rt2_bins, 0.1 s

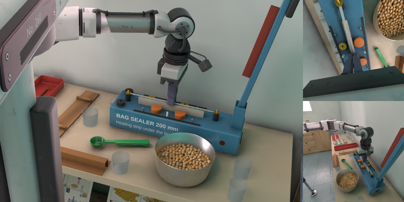R 707 -363 104, 1 0 -100, -96 27 -1, 5. Base. Camera -300 -310 710, 85 0 -52, 4 -100 7

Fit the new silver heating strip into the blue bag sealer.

0 128 128 128 128 128 128 209 128 128 128
